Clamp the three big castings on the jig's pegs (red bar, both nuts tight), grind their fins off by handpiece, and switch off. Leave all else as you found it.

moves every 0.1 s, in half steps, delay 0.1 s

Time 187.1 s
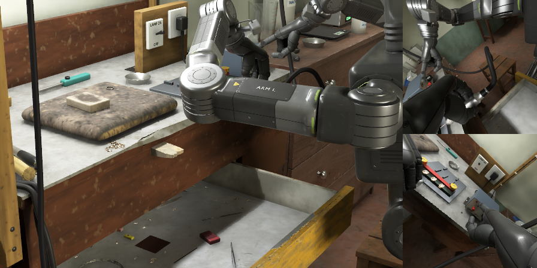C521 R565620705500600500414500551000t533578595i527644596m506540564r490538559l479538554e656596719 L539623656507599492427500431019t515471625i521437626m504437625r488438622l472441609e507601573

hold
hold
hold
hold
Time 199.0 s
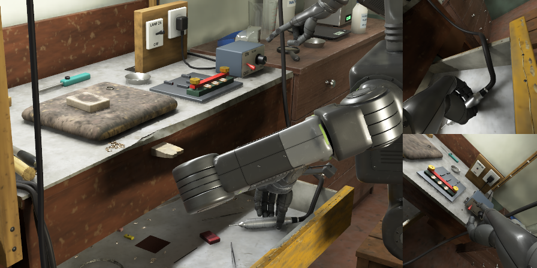C521 R574609698501600500414501550000t533578595i527643597m506540564r490538559l479538554e658595718 L553695616495600495508496400019t515471624i521437626m504437625r488438622l472441609e507632534

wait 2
Lt500488497i500507498m500504499r500502499
Lt501500500i500501500m500501500r500501500
Lt500501500i500499500m500499500r500499500l500499500
Lt500501500i500498500m500498500r500498500l500498500
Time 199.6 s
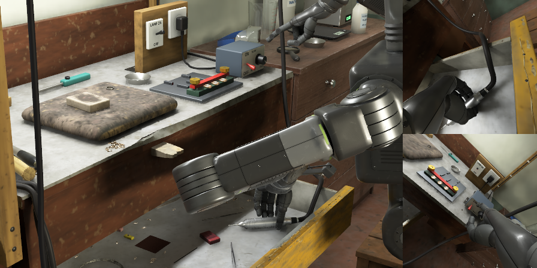C521 R574609698501600500414501550000t533578595i527643597m506540564r490538559l479538554e658595718 L553695617495600495508496400021t516473625i521436626m504437626r488438622l472441609e507632534

Lt499501500i500498500m500497500r500497500l500497500
Lt499502500i500497500m500497500r500497500l500496500
Lt499507499i500492499m500492499r500490500l499487500
L501500498t500509500i500489500m500489500r500489500l499487501
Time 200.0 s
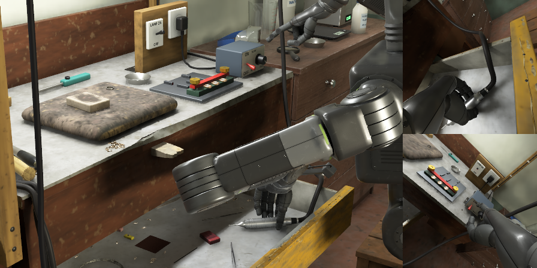C521 R574609698501600500414501550000t533578595i527643597m506540564r490538559l479538554e658595718 L553695616495600495508496400029t515476624i521431626m504432625r488433622l472434609e507632534

Li500492500r500490500l500487500
Ll501492500
Lm500499500
hold
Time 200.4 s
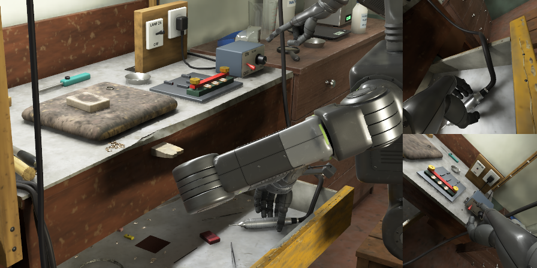C521 R574609698501600500414501550000t533578595i527643597m506540564r490538559l479538554e658595718 L553695616495600495508496400044t515483625i521424626m504423626r488423622l472421609e507632534

Li500499500
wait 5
L500488500498500499500i501499500
L499468502494500499500e488472521
L499452502489500499500e484458532
L500446500488500500500e483454534
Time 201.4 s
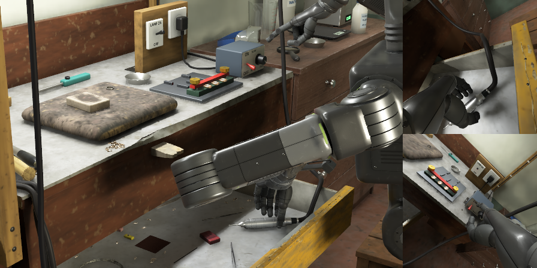C521 R574609698501600500414501550000t533578595i527643597m506540564r490538559l479538554e658595718 L553692617496600493508493401045t515483625i522423626m504423626r488423622l472420609e506630536

L500438500487500499500i499501500
L500422500484500496500
L499412502484498491500
L499412502484500491500
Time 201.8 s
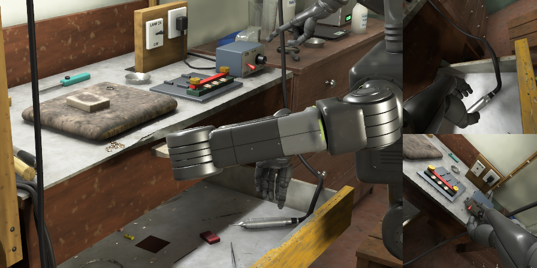C521 R574609698501600500414501550000t533578595i527643597m506540564r490538559l479538554e658595718 L553678617498599483509483402045t515483625i521423626m504423626r488423622l472420609e503620542

L500434500488500493500
L501466498
L501490498
hold
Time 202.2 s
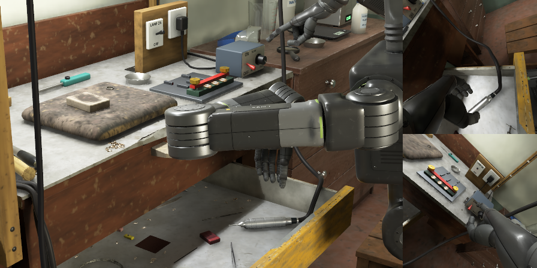C521 R574609698501600500414501550000t533578595i527643597m506540564r490538559l479538554e658595718 L553668617502597477508477403045t515483625i521424626m504423626r488423622l472420609e501611545

hold
hold
hold
hold
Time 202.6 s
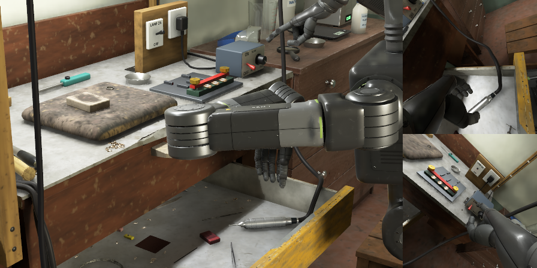C521 R574609698501600500414501550000t533578595i527643597m506540564r490538559l479538554e658595718 L553668617502597477508477403045t515483625i521424626m504423626r488423622l472420609e501611545

hold
hold
hold
